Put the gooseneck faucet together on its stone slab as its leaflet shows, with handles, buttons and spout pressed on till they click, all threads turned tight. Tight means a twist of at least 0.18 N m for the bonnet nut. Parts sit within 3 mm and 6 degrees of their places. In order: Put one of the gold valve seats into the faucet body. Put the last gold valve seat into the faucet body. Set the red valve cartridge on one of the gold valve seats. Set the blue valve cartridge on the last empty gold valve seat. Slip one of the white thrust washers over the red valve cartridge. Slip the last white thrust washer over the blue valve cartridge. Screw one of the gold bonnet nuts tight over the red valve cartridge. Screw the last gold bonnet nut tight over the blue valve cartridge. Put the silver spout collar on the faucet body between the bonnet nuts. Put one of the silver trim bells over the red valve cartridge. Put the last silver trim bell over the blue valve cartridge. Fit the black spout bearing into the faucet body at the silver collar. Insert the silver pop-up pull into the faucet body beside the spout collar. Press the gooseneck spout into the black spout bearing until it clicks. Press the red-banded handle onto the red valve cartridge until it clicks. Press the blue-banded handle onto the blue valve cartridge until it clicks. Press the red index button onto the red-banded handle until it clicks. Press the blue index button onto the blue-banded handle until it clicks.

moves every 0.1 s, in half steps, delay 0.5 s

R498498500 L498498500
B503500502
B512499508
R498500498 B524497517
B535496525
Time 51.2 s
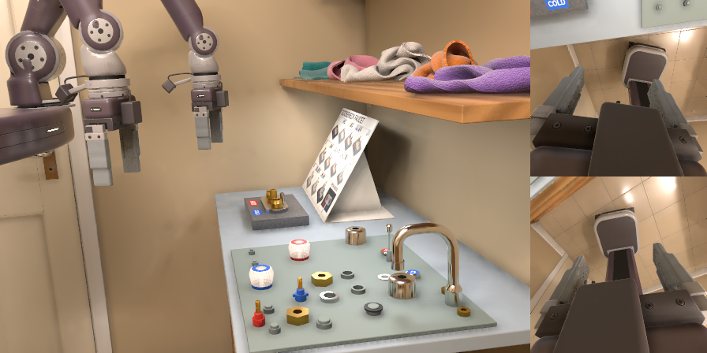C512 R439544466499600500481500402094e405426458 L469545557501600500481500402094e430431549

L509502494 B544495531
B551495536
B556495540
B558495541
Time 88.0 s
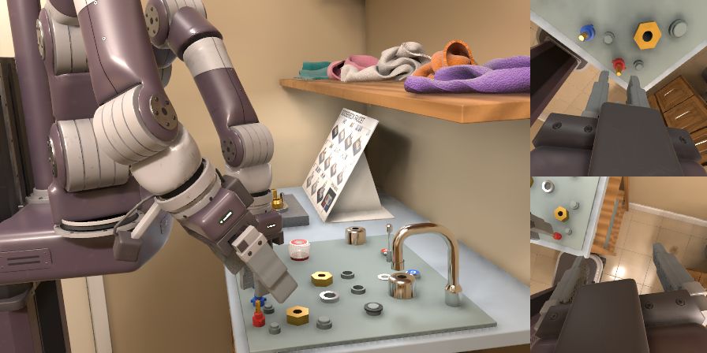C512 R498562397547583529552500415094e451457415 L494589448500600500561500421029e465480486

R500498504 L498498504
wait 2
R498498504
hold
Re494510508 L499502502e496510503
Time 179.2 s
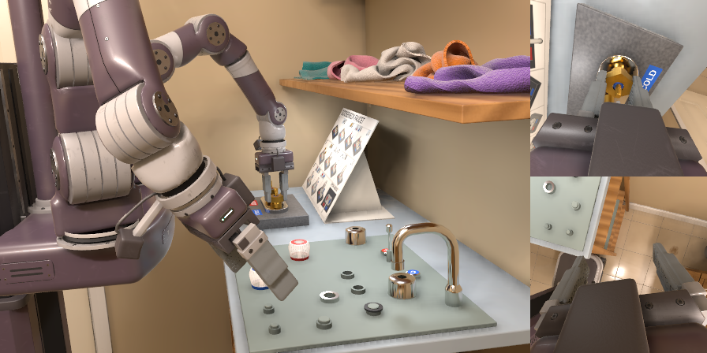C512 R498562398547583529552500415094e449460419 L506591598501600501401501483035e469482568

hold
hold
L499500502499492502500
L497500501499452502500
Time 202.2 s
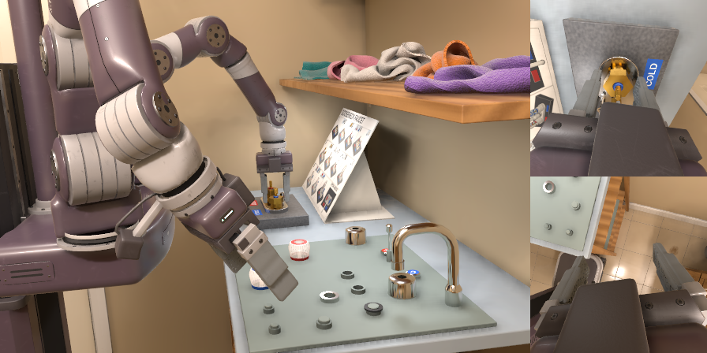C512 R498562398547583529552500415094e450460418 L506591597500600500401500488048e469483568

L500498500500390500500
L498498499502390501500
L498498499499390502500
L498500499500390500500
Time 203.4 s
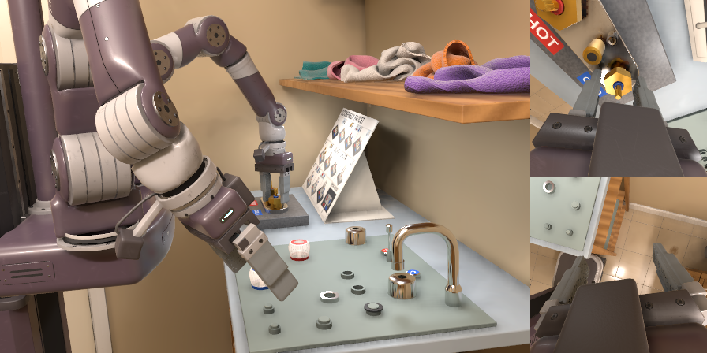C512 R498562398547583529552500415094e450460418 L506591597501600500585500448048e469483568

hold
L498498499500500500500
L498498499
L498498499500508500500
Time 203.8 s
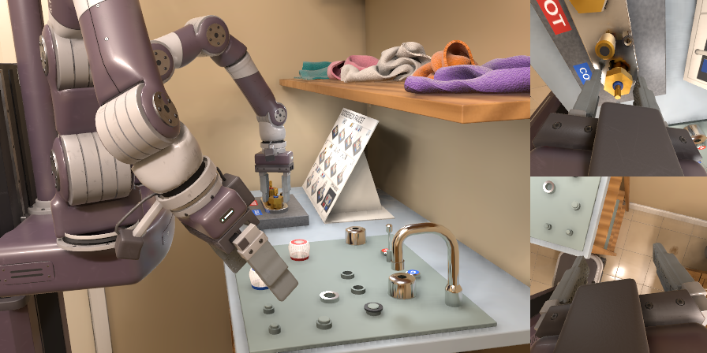C512 R498562398547583529552500415094e450460418 L506591597501600500595499468048e469483568

L498498499500546500500
L498498499500580500500
L498498499500562500500
hold
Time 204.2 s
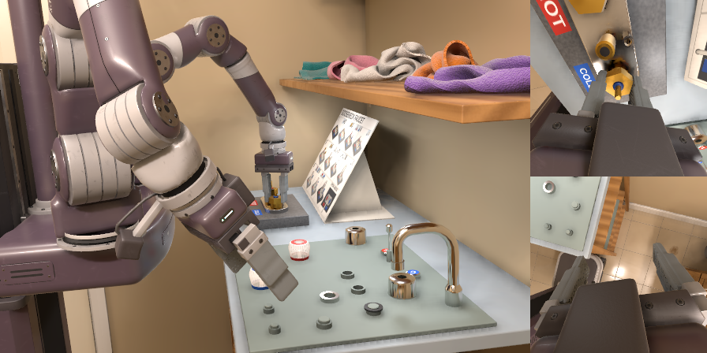C512 R498562398547583529552500415094e450460418 L506591597501600500595500468035e469483568

hold
hold
L498498499500508500511
hold
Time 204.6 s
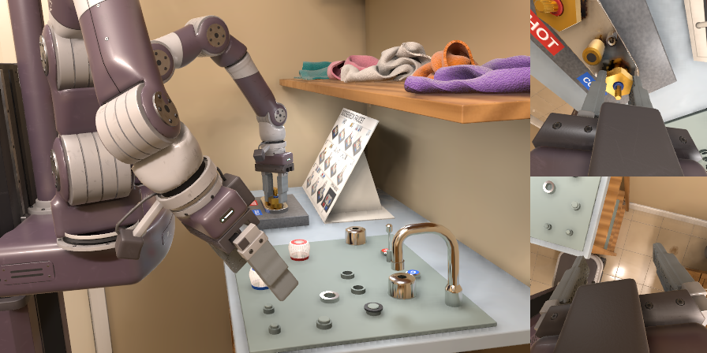C512 R498562398547583529552500415094e450460418 L506591597500600500577500437035e469483568

hold
hold
L498482499500500500500
L499454497500498500500
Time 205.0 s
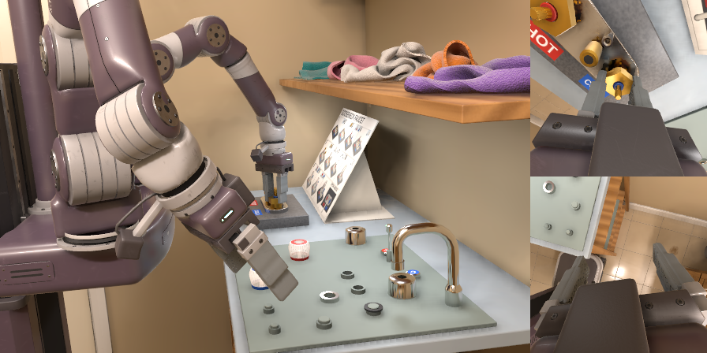C512 R498562398547583529552500415094e450460418 L506591597500600500575500434038e469483568

L502432481
L507426452500502500500
L511442423500508500503
L513468404498512499500
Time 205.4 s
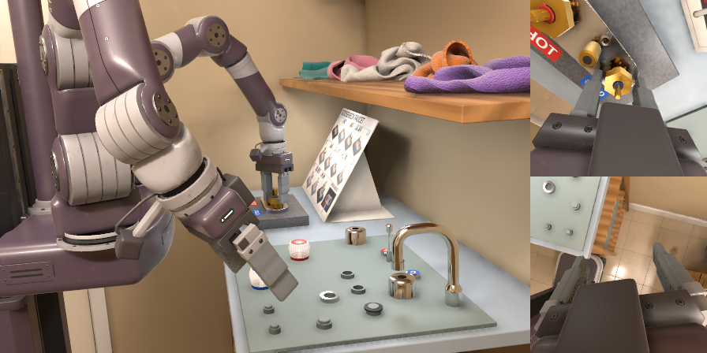C512 R498562398547583529552500415094e450460418 L505591597500600500573500432046e469483568

L515492396497516501500
L514506393497518501500
L514512393498520499500
L514514393498520499500
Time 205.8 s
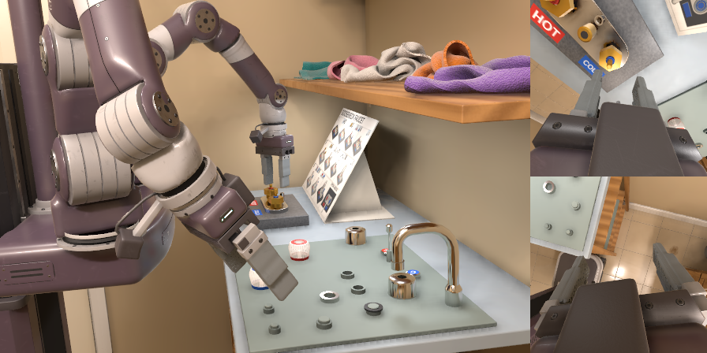C512 R498562398547583529552500415094e450460418 L507577590501600501573500431047e465475562

L514514393498520499500
L514514393497522501500
L514514393497522501500
L516514394498520499500
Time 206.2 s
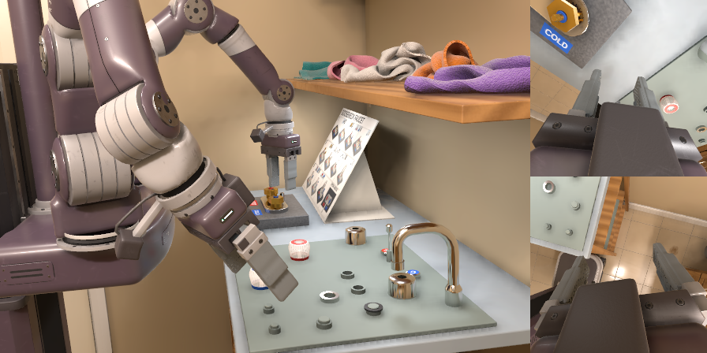C512 R498562398547583529552500415094e450460418 L510576567500600500564500423049e463471551

L516514394498520499500
L516514394498520499500
L516514394498518499500
L516514394498518499500
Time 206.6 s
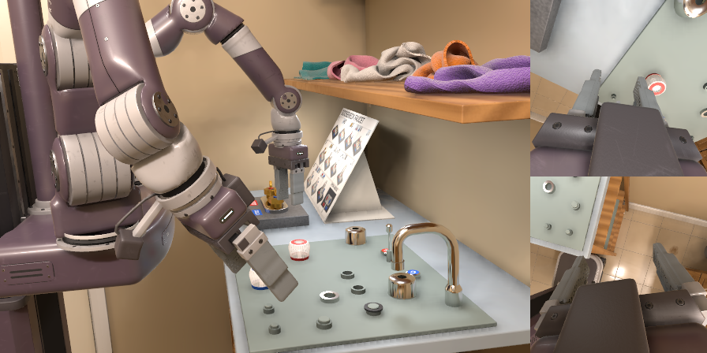C512 R498562397547583529552500415094e450460418 L514580541500600500549500413049e467472538

L515514392498516499500
L515514392496514498500
L516514394496514500500
L515516396497512501500
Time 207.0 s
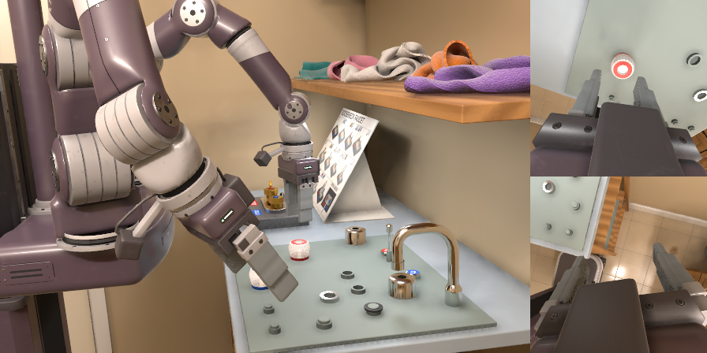C512 R498562397547583529552500415094e450460418 L517582521500600501537501407049e470474529

L515518396498510499500
L515522396498508499500
L512524410
L509528435496502498500
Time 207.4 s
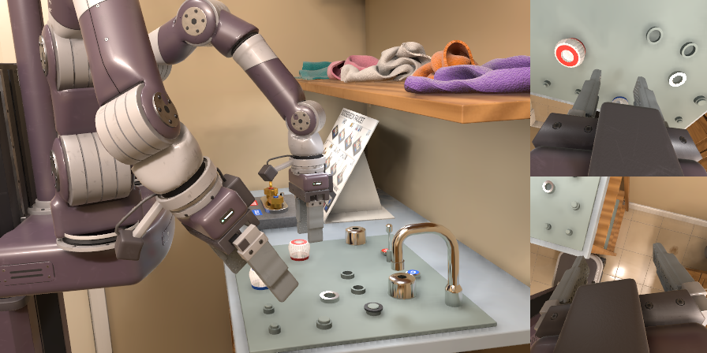C512 R498562397547583529552500415094e450460418 L521585497500600500526500403049e474479517

L504524464
hold
hold
hold
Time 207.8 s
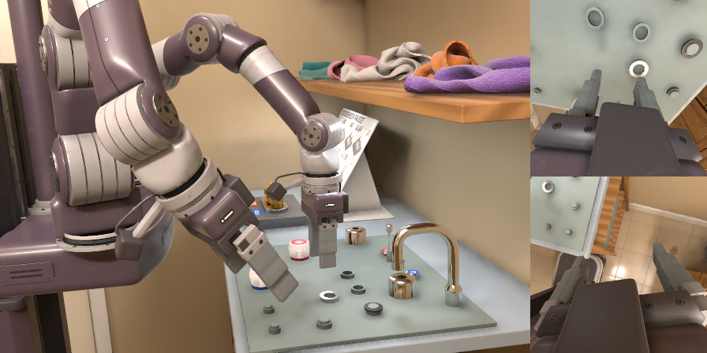C512 R498562397547583529552500415094e450460419 L525589475500600501519501402049e478488504

hold
hold
hold
hold
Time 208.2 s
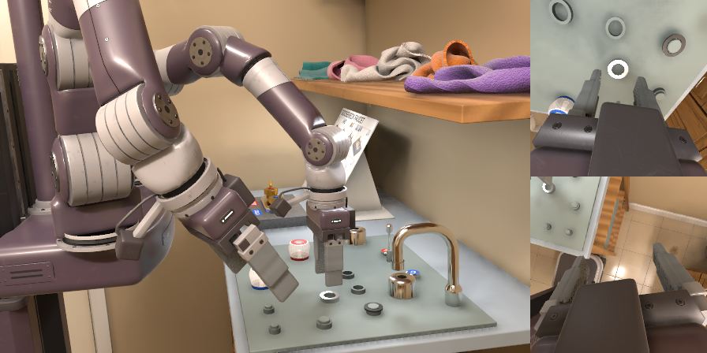C512 R498562397547583529552500415094e449460419 L526593468500600499519499402049e480493499

hold
L501516503
L501532503500502500500
L498536504
L498534504
L499524502
L497516501
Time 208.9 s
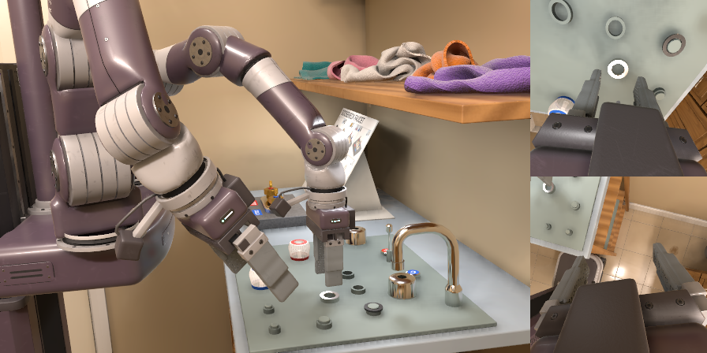C512 R498562397547583529552500415094e449460419 L526593468500600499519499402049e480493499

hold
hold
hold
L499498502500500500472
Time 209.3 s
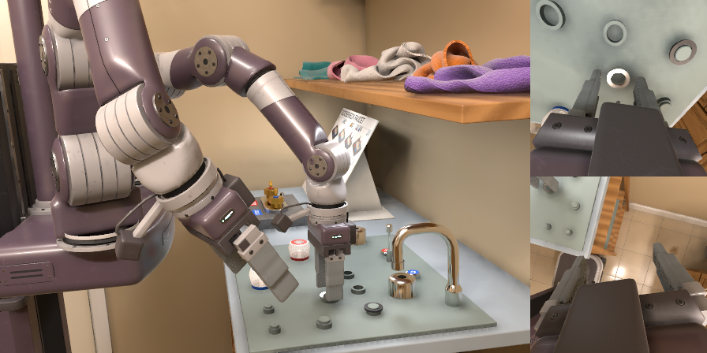C512 R498562397547583529552500415094e449460419 L526601468500600499518499402049e482498498

hold
hold
hold
hold
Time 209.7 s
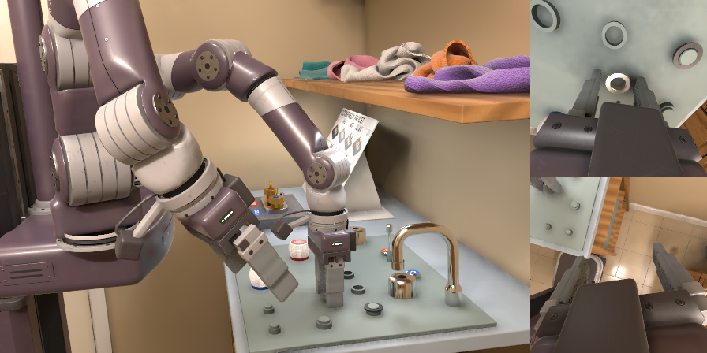C512 R498562397547583529552500415094e450460419 L526603468500600499518499402049e483500497

hold
L496470503
L497444512
L491444547500506500500
L485456586500510500500
L483468605500510500500
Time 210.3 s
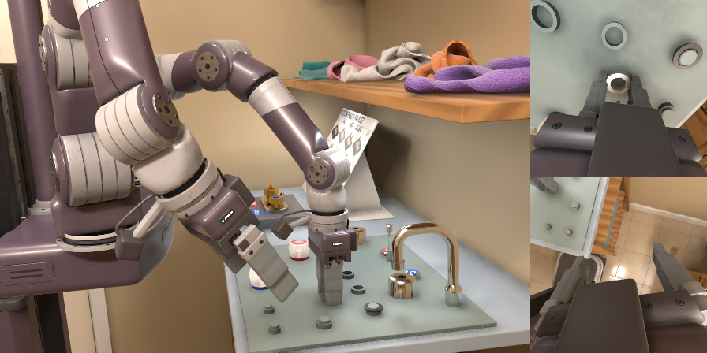C512 R498562397547583529552500415094e450460419 L526603468500600499518499402033e483500497

L483476609502508501500
L483482609504506502500
L482484607502504501500
L481484608502502501500
